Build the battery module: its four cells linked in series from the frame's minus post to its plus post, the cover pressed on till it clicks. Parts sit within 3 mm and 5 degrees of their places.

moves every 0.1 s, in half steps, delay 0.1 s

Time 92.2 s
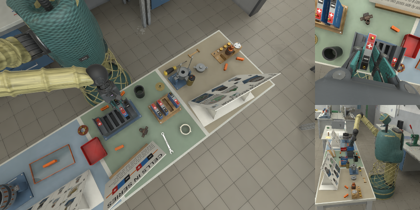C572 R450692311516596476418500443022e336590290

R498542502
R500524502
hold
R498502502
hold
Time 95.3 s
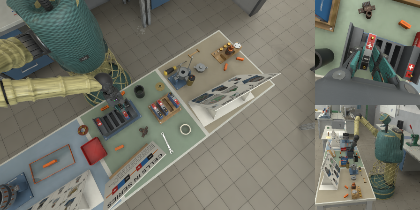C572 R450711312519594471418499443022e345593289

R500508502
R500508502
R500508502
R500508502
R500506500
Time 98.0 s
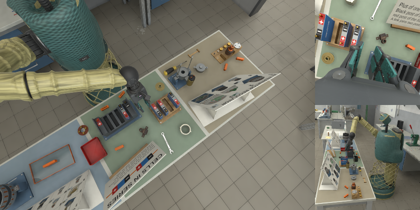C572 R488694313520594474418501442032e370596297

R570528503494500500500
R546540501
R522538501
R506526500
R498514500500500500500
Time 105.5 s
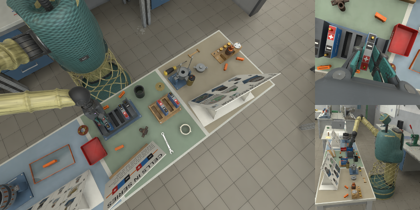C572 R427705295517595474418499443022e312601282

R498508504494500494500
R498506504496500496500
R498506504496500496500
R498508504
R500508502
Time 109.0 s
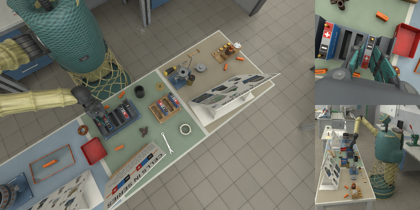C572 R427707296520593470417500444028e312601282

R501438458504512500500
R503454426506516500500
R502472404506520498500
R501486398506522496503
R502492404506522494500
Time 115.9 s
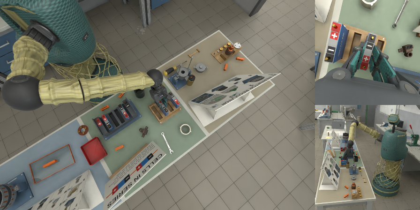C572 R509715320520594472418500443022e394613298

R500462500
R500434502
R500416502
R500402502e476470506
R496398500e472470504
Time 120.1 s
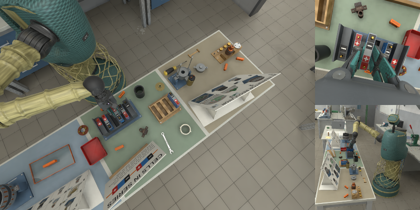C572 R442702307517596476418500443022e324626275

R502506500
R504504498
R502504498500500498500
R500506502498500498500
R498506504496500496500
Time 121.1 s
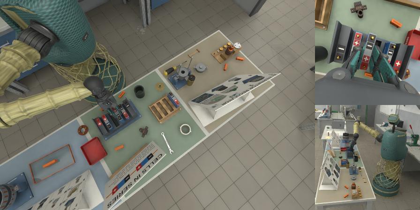C572 R442707307520594471418500443022e324627274

R498506504
R500508502500500498500
R500508502
R500508502e502508498
R500508502e504508498
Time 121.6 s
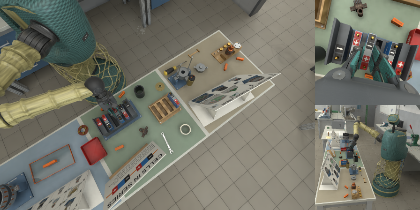C572 R442710307521593471418501443022e325628274

R500508502e504504500
R500508502e504504500
R500506502e504504500
R500506502e504504500
R500508502e504504500
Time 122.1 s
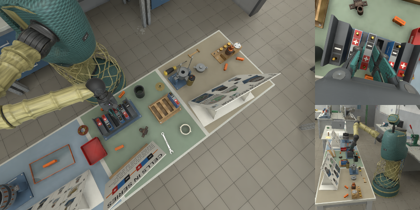C572 R442713307521594471418501443022e325629273

R500506502
R500502502
hold
hold
R500498502
R500498502500500500510
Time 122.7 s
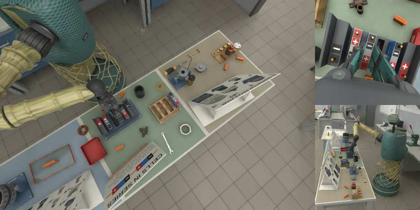C572 R442714307521594471418501443022e325629273

R500498502500500500506
R498498500
hold
hold
hold
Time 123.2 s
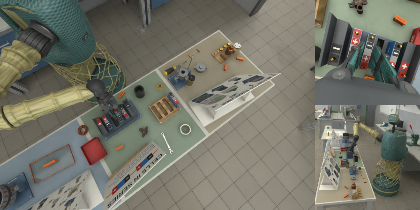C572 R442714307521594471418501443028e325630273

R500482502
R502462502
R504440502
R512432505
R541438513502500500500
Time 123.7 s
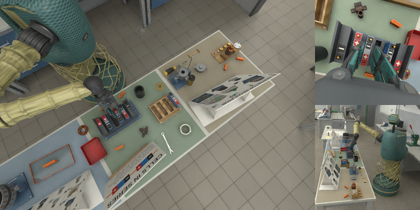C572 R443703308521594472418501443028e324626275

R572452523504500498500
R592472530508498495500
R596486532510498493500
R596496530511498491500
R598498532511496489503
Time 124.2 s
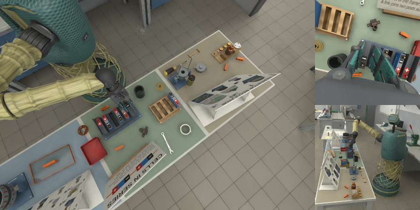C572 R465695315525594478419508442028e344614281

R600498532509496491500e579494515
R600496532507498491500
R598496530
R598496532
R598496532496500500500
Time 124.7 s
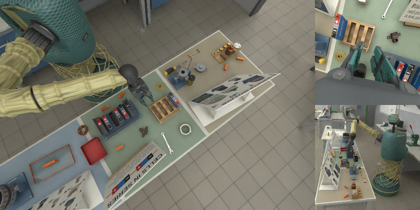C572 R492694323529594484420515442031e368610288

R600496530492500503500
R598498530488502507500
R598500530487502509500
R590508528487502509500
R580518525488502507500
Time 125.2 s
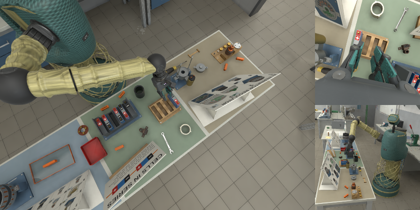C572 R518694331522594475419503442031e397607305

R557530516492502503500
R535540510494502500500
R514536503
R504522500
R500510498
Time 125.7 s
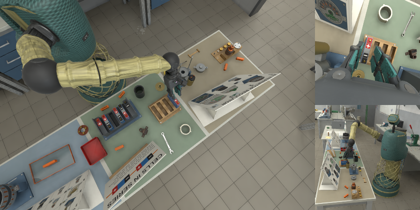C572 R527702333520593470418499443031e409610312

hold
hold
hold
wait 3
R498502500
hold
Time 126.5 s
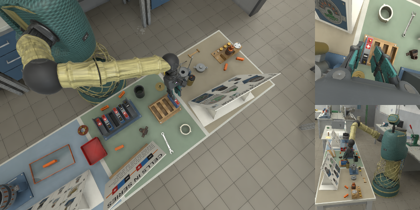C572 R527703333520593470418500443031e409611312

hold
hold
R500516500
R498534498502498502500
R498546498
R498544498500500500500
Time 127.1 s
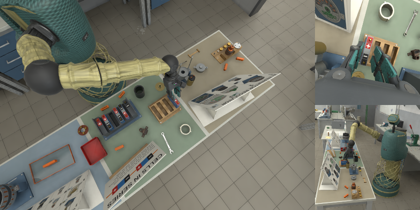C572 R527708332519594471418499442031e410613311

R500534502
R500520502
R500508500
R498502500
R500500502500500500469
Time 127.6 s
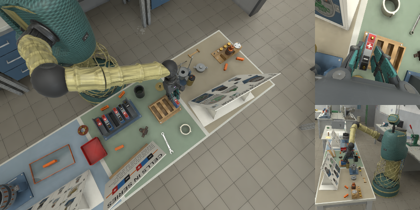C572 R527715332520594471418499443031e411615310

R500498502
hold
hold
hold
hold
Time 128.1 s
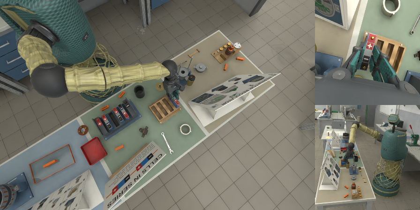C572 R526715332520594471418499443022e411615311

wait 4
R500478502
R500454500
R494430498
R482418495
R453424485502500500500
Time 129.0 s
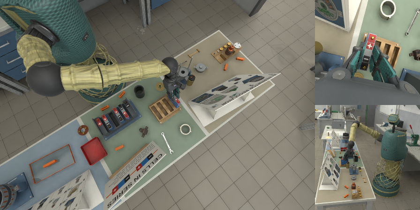C572 R526705332520594471418499443022e407610310

R422438475
R404454466e407478450
R397464465500500502500
R397472465502500504500
R395470465
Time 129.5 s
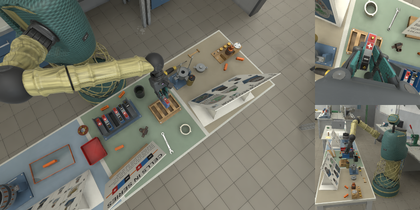C572 R503691325520594472418500442022e382604298

R395472465502502504500
R395472465
R398472467502500504500
R398472467
R395472465
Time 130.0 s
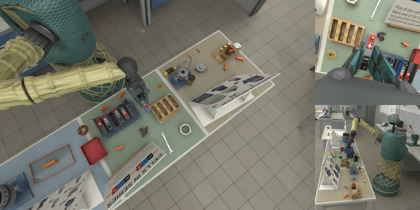C572 R476684315518595474418500442022e353605287

R395472465502500502500
R395474465502502504500e389546465
R395482465502502504500e392556467
R395496465
R402514468
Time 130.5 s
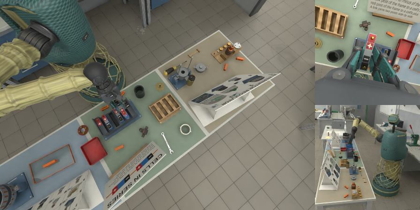C572 R448678306517596476418500443022e322618278

R430548478500500502500e438600466
R463576488e472586472
R486586493e491556483
R494568500500500502500
R496544504
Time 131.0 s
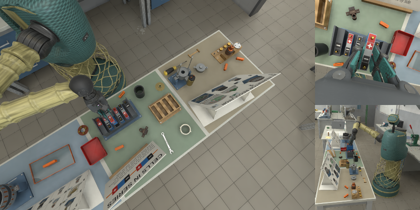C572 R435695301516596476418499443022e314636272

R500524502
R500512502
R500502502
hold
hold
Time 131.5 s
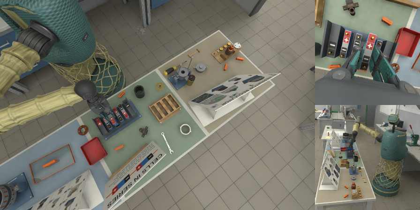C572 R435700301516596476418499443022e314637272

hold
R500498502
R500500502
R498504502
R498506502
R500506502
R500504502500502500500
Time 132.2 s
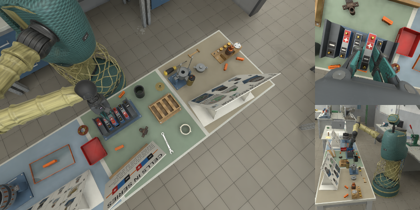C572 R435702301516596476418499443022e314638272

R500504502
R498506502
R500506502
R502504500
R504502498
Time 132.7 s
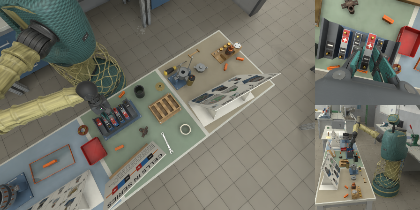C572 R435704301516596476418499443022e315638272

R502504500498500498500
R500506502496500496500
R498508504496498494500
R498508506496500494500
R498506506496500496500
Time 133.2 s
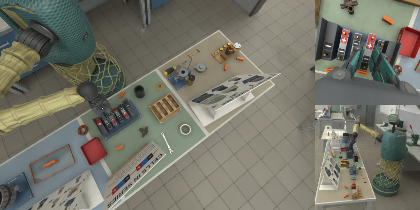C572 R435706301518595473418499443022e314639271

R498506506496500496500
R498508506
R498508504
R500508502
R500508502
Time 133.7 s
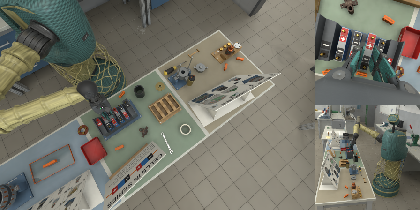C572 R434709302519594471418499443022e314640271

R500506502
R500506504
R500508504
R500510502
R500508502500500500500
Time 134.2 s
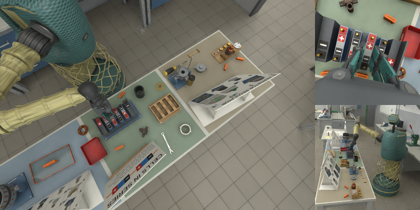C572 R434711302519594471418499443022e314641271

R500508502
R500508504
R500506502
R500504502
hold
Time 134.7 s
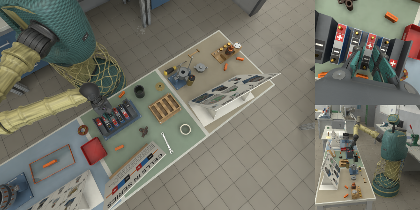C572 R434714302519594471418499443022e315641271

hold
R500500502500500500510
R500500502500500500504
hold
hold
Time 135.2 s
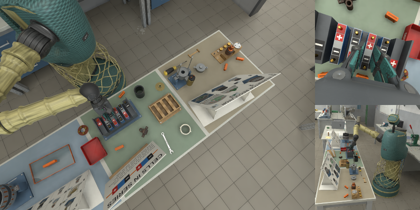C572 R434714302520594471418499443026e315641271

hold
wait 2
R500482502
R500464502
R502442500
R506428498502500500500
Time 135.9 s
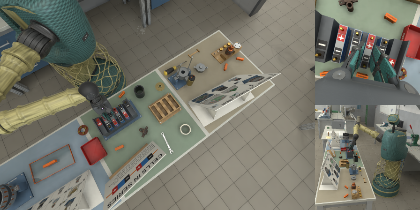C572 R434709302520594471418499443026e314640271

R521420489506500500500
R539422479510500499500
R558434468510498497500
R571452457508498495503
R581470451504500494500
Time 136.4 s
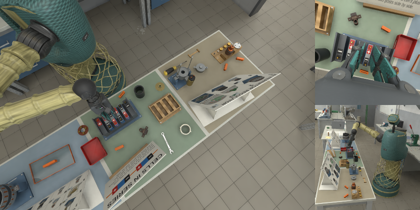C572 R444690296521595477418505442026e318631273

R585480448501500492505e555472506
R585490448500500494500e558480504
R585494448496500494506
R581500451496500494500
R571502457
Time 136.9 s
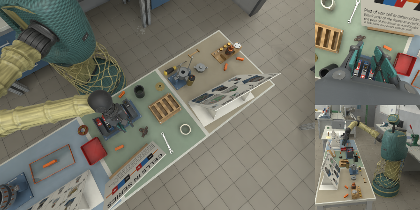C572 R466686282525594478419508443032e335623275

R550502469498500496500
R533502482
R513502491
hold
hold
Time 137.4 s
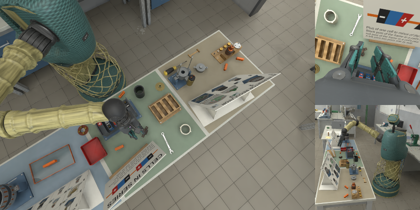C572 R476687276527594477419509443032e342622276

hold
B501500503
B506500511
B514500523
R508502503 B521501535
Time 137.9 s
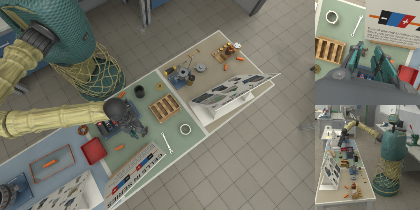C572 R481686279528593478420510441032e351622276

B527501546
R504500504 B533502554
R502498504 B538502562
R504502504500498500500 B542502568
B545503575
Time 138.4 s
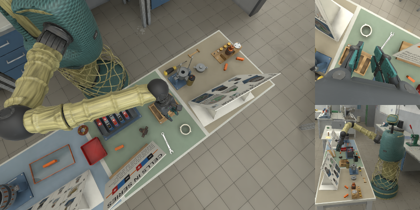C572 R531687307532593484434510426032e407622278

R502500504 B545503578
B545503576
B545503574
R498496502 B542503570
B538502564
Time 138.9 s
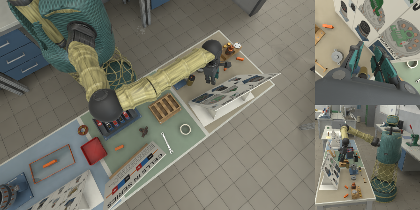C572 R588687361535594494458510410032e476622299

B533502555
R496496498 B528502546
B521501535
R496498498 B513501522
hold
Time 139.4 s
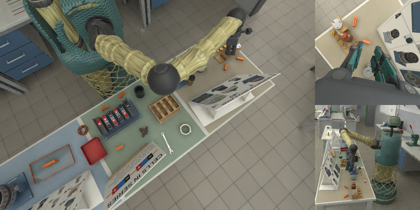C572 R614687402535594500474509404032e511622317

R496496496
hold
R500500500500502500500
R500500502
hold
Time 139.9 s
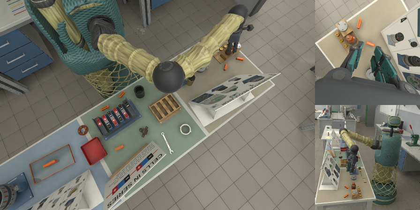C572 R615687403535593500474510404032e511622318

hold
hold
hold
R516500503 B500500500
R535502508500500498503
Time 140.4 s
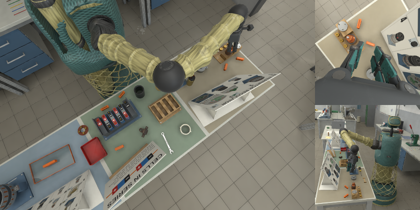C572 R615687403536593500474510404032e512622319

R559508516
R575514519500500498504
R586520522502498502500
R588528524506496506500
R586538526511496511500
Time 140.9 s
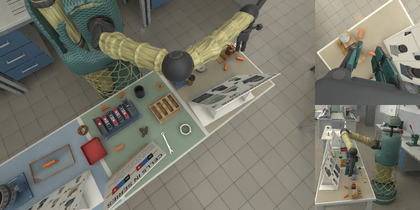C572 R634690407534594501475511404036e524622332

R580548523513496517500
R569560518515496521500
R555570512518498523500
R539574508518498523500
R524574504515498521500
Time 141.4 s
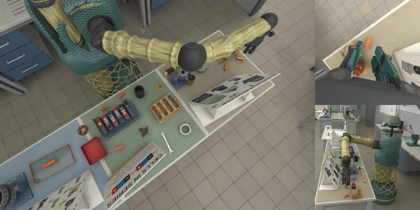C572 R652706412516598515475519405036e540636348

R512566503511498513500
R504556502508498505500
R500536502504500502500
R500520502
R498510502
